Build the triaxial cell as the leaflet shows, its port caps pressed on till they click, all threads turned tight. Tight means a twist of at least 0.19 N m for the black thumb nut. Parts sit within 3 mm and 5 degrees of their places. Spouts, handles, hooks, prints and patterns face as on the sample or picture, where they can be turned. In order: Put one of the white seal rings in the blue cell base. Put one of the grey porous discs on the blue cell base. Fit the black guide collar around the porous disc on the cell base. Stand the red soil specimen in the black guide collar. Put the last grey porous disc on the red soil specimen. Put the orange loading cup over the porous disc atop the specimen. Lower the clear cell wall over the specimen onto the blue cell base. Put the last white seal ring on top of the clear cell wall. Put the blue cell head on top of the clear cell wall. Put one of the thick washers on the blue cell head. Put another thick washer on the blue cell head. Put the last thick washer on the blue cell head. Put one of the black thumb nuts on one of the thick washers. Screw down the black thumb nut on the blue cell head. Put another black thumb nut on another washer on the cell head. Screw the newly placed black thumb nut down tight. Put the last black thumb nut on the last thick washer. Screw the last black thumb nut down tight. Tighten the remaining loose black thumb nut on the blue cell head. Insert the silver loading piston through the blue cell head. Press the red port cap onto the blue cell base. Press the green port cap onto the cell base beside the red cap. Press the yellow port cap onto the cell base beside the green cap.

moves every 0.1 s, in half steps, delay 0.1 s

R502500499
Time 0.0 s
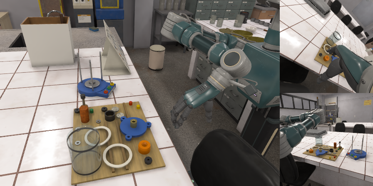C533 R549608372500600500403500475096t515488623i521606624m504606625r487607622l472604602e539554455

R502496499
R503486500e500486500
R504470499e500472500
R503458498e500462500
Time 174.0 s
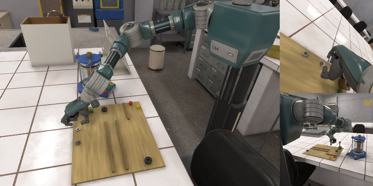C533 R438652410500600500403500475019t516523607i517571608m506543574r490540566l479539559e494574489

hold
hold
R504514499
R507532500500502500500
R506536501
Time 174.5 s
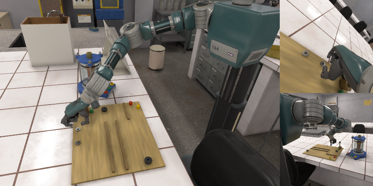C533 R438655410500600500403500476019t516523607i517571608m506543574r490540566l479539559e494575488

R503528498
R502516499
hold
hold
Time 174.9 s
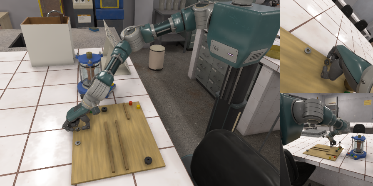C533 R438660410500600500403500476019t516523607i517571607m506543574r490540566l479539559e495578486

hold
R503498500
R503500500
hold
R503502500t501503500i500497500
Rt501505500i500495501
hold
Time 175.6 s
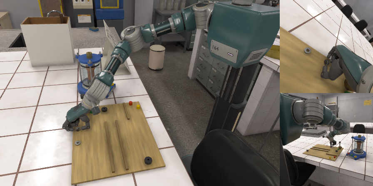C533 R438660410500600500403500476017t517525607i517569607m506543574r490540566l479539559e495578486

Ri500495501
Ri500495500
Rt500501500i501495500
Rt500502500i501495500
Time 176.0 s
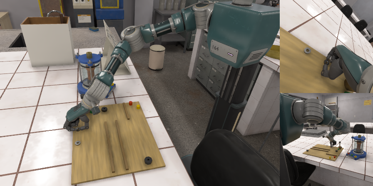C533 R438660410500600500403500476010t517529607i518564608m506543574r490540566l479539559e495578486

Rt500503500i500495501
Rt500500499i500499500
Rt500502498i500498498m500500499r500501499l500500499
Rt501503498m500500497r500500497l501500497
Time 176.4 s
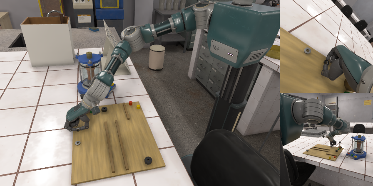C533 R438660410500600500403500476008t517529607i518561608m506543574r490540566l479539559e495578486

Rt501504499i501497499
Ri501495499m500500497r500500497
Rt500503499m500500497r500500497l500500498
Rm500500497r500500497l500500498
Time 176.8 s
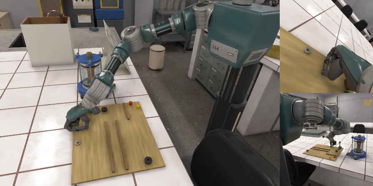C533 R438660410500600500403500476007t518530606i518562608m506543570r490540563l479539556e495579486

R503494500
R503470500m500500497r500500497l501501498
R502440506
R500416523m500500497r500501497l500501498
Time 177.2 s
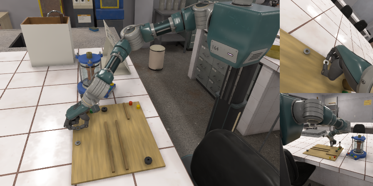C533 R438656410500600500403500476007t518530607i518561608m506544567r490540559l479540554e495577487

R496406538e489450551
R490410560m500501498l500501498
R487424575
R485438589m500501498r499501499l500501499
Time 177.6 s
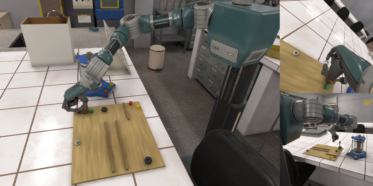C533 R436637421500600500403500476007t518530607i518561608m506544564r491541557l479541552e493568499

R483446593
R482448596e519466576
R483448593r500502499e524468572
R484448595e529470571
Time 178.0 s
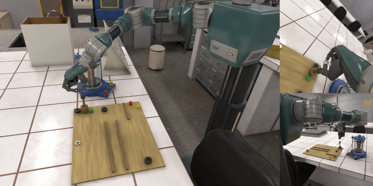C533 R431625441500600500403500476007t518530607i518561608m506545562r490542556l478542551e496560517

R484448595
R482450596500502500500
R481448594
R483448593
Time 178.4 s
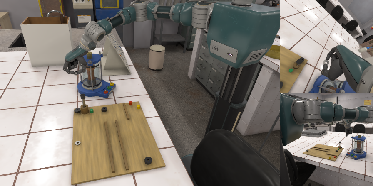C533 R427615463500600500403499477007t518530607i518561608m506545562r490543556l478542551e503555532

R484448595
R482450596
R482448596
R483450593
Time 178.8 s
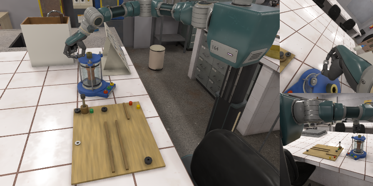C533 R422604484499600500403499477007t518530607i518561608m506545562r490543556l478542551e511551542

R483460590
R487490575
R491520554
R497540530500500500500e501498504
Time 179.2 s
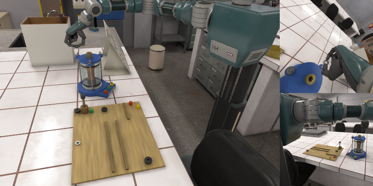C533 R418599502499600500403499477007t518530607i518561608m506545562r490543556l478542551e516550547

R501546512
R503528500
R504510499
hold
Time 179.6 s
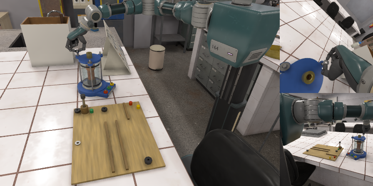C533 R418606505500600500403500477007t518530607i518561608m506545562r490543556l478542551e516550548

hold
hold
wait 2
R503498498494500499500
R504498499485500496500
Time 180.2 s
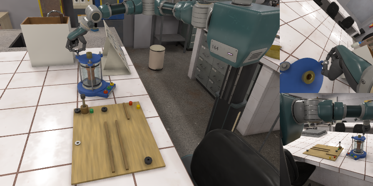C533 R418606505500600499403500477007t518530607i518561608m506545562r490543556l478542551e516550548

R504500502475500494500
R504500502468500494500
R504500502465500494500
R506502501464500492500
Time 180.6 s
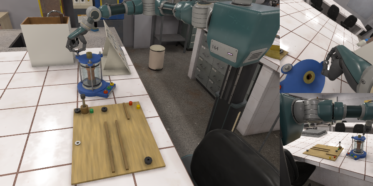C533 R418607504504598479403499477007t518530607i518561608m506545562r490543556l478542551e517550549

R504502499471500495500
R502504499483502498500
R503506498
R505510496499500498500
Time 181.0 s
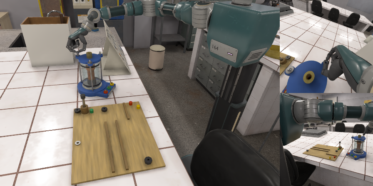C533 R418608504507592463402499478007t518530607i518561608m506545562r490543556l478542551e518551549

R506510498
R504510499
R503508498
R503508498
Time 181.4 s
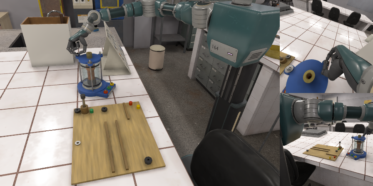C533 R418610504508592462403499478007t518530607i518561608m506545562r490543556l478542551e518552549

R504510499
R504510499
R504506499
R504498499
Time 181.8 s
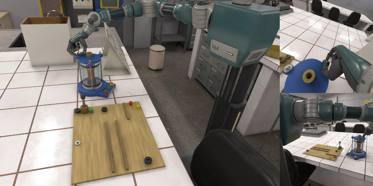C533 R418612504508592462403499478007t518531607i518561608m506545562r490543556l478542551e517553549

hold
R503498498
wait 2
Rt499503498i501495497
Rt499502499i500497499
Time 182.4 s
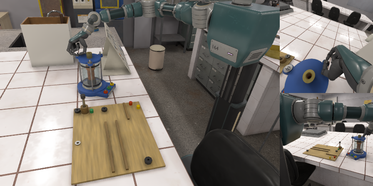C533 R418612504508592462403499478007t518531607i518561608m506545562r490543556l478542551e517553549

Rt501500500i500499500
Rt500499500i500501500
Rt500498500i500502500
Rt500497501i500503500
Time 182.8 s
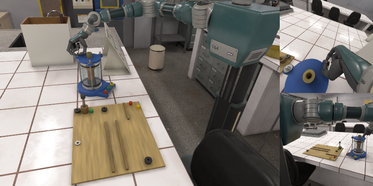C533 R418612504508592462403499478008t518530607i518561608m506545562r490543556l478542551e517553549

Rt499495500i499506500m500499503r500499502l500499501
Rt499494501i499507500m500499507r500497503l501497503
R504496499t499496500m500498507r500499505l500498505
Rt499498499m500499507r500499503
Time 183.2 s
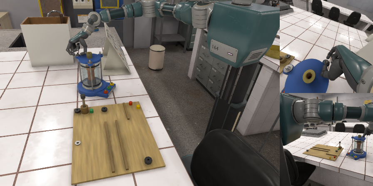C533 R418612504508592462403499478015t518525607i517567608m506544565r490542557l478540552e517553549

Rm500500505r500501505l500500502
Rm500501504r500499505l501500502
Rr500499505
Rr500500502
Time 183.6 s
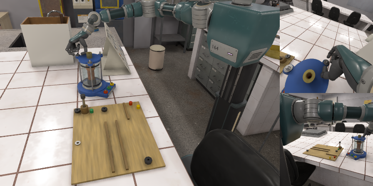C533 R418612504508592462403499478018t517523606i517570608m506543573r490541563l478539556e517553549

Rr500500501l500500502
R503482498
R504454495l500500502
R507436482501500502500
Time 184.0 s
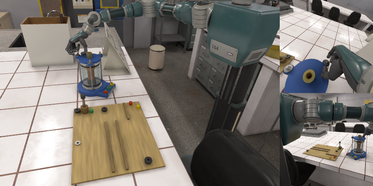C533 R418611504508592462403499478019t517523606i517570608m506544574r490540566l479539559e517552549

R514438462503502500500
R519460438506502501500
R522494416508504501500
R524524402510506500500
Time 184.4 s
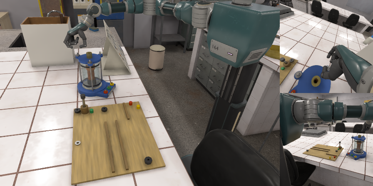C533 R420599497507593464402499479019t517523606i517570608m506544574r490540566l479539560e518550550

R524540399510504500500
R525544401510504503500
R525544401510506503500e463508461
R525544401508506501500
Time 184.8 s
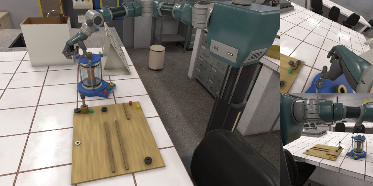C533 R424607475505596471402500482019t517523606i517570608m506544574r490540566l479539560e513552544

R525542401508506501500
R525546401511506502500
R525544401511504502500
R525544401510504500500
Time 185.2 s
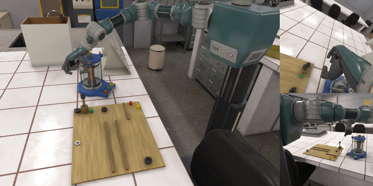C533 R429617454503598478401500486019t517523606i517570608m506544574r490540566l479539560e504555533

R524544402508506501500
R524544402510506503500e466524413
R525544401510506503500e469524403
R525544401510506503500e476528398
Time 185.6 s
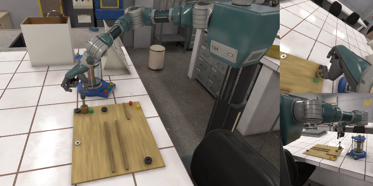C533 R434627433502599485400501490019t517523606i517570608m506544574r490540566l479539560e496561516

R524546402511504502500e483530395
R524544402510504503500e490528390
R525544401510506503500
R523544405510506503500
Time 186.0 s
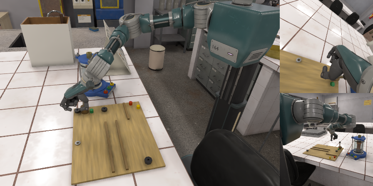C533 R439637411501600493400500494019t517523606i517570608m506544574r490540566l479539560e492567493

R523544408508504501500
R517544427506502501500
R511544459504502502500
R506534485
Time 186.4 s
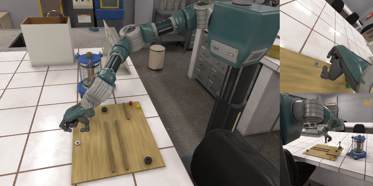C533 R443647392500600499400500497019t517523606i517570608m506544574r490540566l479539560e495574470

R505516496
hold
hold
hold
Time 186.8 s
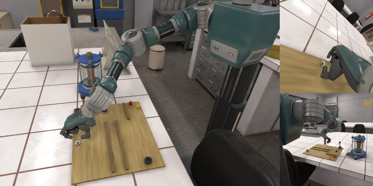C533 R443652390500600500400500498019t517523606i517570608m506544574r490540566l479539560e497576466

hold
R502514499e503502488
R503532500
R503536500
R503528500
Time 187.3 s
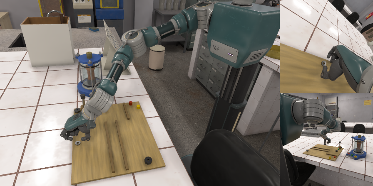C533 R443656390500600500400500498019t517523606i517570608m506544574r490540566l479539560e498577464

R503516500
hold
R503498500
hold
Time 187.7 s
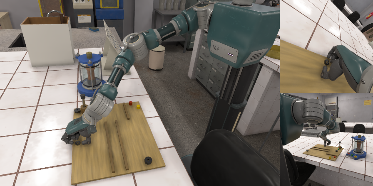C533 R443660390500600500400500498019t517523606i517570608m506544574r490540566l479539560e499580463

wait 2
R503500500
R503502500
Rt500503500i500497500
Rt501505500i500495500
hold
Ri501495500
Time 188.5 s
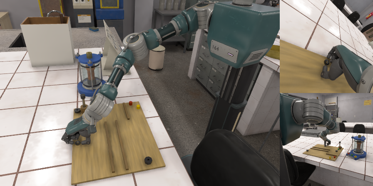C533 R443660390499600500400499498015t517525606i517568608m506544574r490540566l479539560e499580463

Rt500502500i500495500
Rt500502500
R503502500t500503500i500496500
Rt500501500i500500501
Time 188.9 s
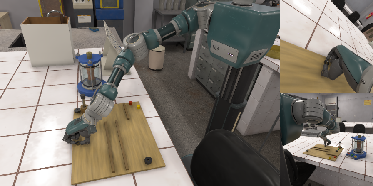C533 R443660390500600500400500498009t517529606i518562607m506544574r490540566l479539560e499580463

Rt500501499i500498499r500500499l500500499
R503500500t501503498i501496498m500500497r500500497l501500497
hold
Rt501504499i501495499m500500497r500500497l501501497
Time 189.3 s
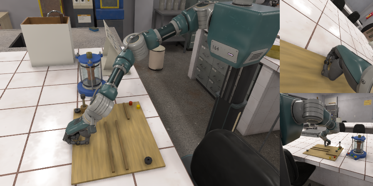C533 R443660390500600500400500498008t517530606i518562607m506544573r490540565l479539558e499580463

Rt500503499m500500497r500500497l501500498
Rm500500497l500500498
Rm500500497r500500497l500500498
R503494500
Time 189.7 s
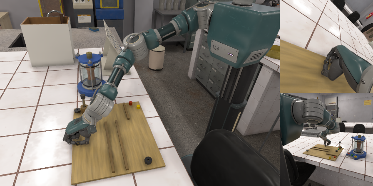C533 R443660390500600500400500498007t518530607i518562608m506544569r490540561l479539555e499580463

R504470502m500500497r500500497l500501498
R502442506
R504418522500502500500
R506408541m500501497r499501498l500501498e472452559
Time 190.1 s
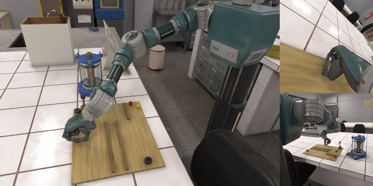C533 R443654391499600500400499498007t518530607i518561608m506544566r491540558l479540553e497577466

R505416564502502499500e475452576
R506430584502502499500e481460587
R507444595500504500500r500502499e490470600
R508454600e498472600
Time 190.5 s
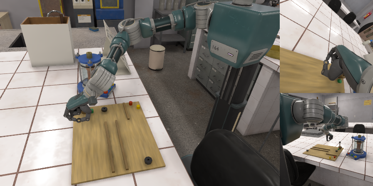C533 R444637404500600500400500499007t518531607i518561608m506545563r490541556l478541551e492567483

R509458601502504499500e505474596
R506458601e512472596
R508458600500504500500e518472594
R508458600
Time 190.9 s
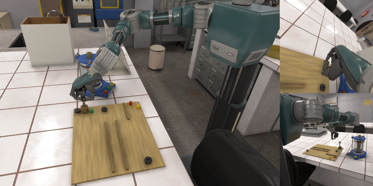C533 R445627426499600500400499502007t518531607i518561608m506545563r490542556l478541551e493561505

R506458601502502499500
R506458601502504499500
R508458600
R508456600500504500500
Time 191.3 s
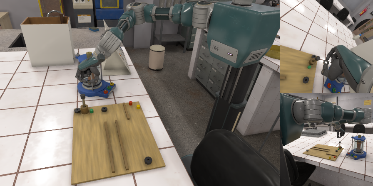C533 R445618448499600500400499505007t518531607i518561608m506545563r490543556l478541551e500556525

R508456600
R506458598500504500500
R506458598
R505458599500504500500
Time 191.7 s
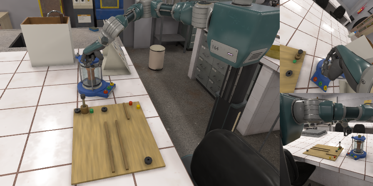C533 R446609471499600500400499507007t518531607i518561608m506545563r490543556l478541551e511551543

R506458601
R508458600500504500500
R508460600
R507468595500504500500
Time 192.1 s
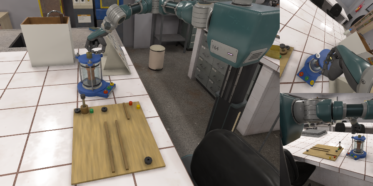C533 R447600493499600500400499510007t518531607i518561608m506545563r490543556l478541551e526548556

R506498578
R505528556
R503546530
R503546510e502506503
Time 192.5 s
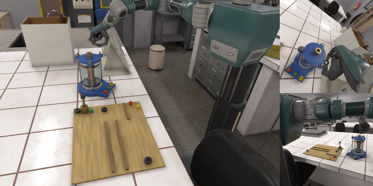C533 R448599510499600500401499511007t518531607i518561608m506545563r490543556l478541551e537546562

R503530500
hold
hold
hold
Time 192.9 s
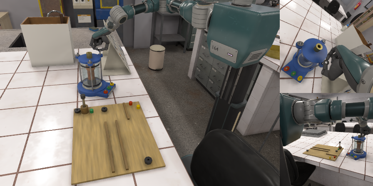C533 R448606512499600500401499512007t518531607i518561608m506545563r490543556l478541551e538547562

hold
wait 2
R503500500496500501500
R501504502484500502500
R501508502481502504500
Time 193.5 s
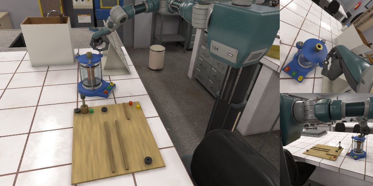C533 R447606512499600497401499512007t518531607i518561608m506545563r490543556l478541551e538547563

R503508500487502502500
R504508499
R502510499
R502512499
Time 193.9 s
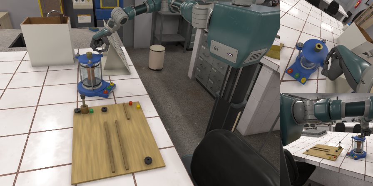C533 R447608512497599489401499512007t518531607i518561608m506545563r490543556l478541551e540547564

R503512498
R504510499
R504510499
R503510498
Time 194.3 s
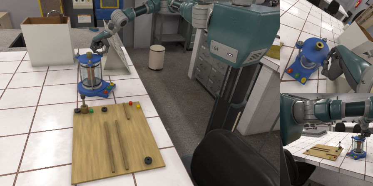C533 R447611512497599489401499512007t518531607i518561608m506545563r490543556l478541551e540547563

R503508498
R504498499
hold
hold
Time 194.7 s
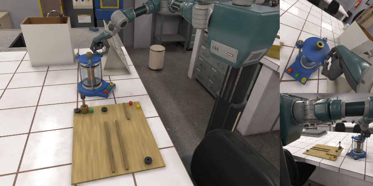C533 R447612512497599489401499512007t518531607i518562608m506545563r490543556l478541551e540547563

hold
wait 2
Rt499502499
Rt499501499i500498499
Rt500499500i500501500
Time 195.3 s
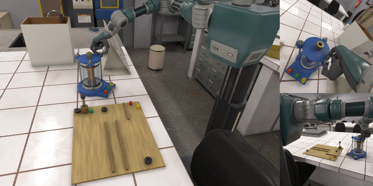C533 R447612512497599489401499512007t518531607i518562608m506545563r490543556l478541551e540547563

hold
Rt500498500i500502500
Rt500497500i500503500m500500501
Rt499493500i499508500m500499505r500498503l501498503
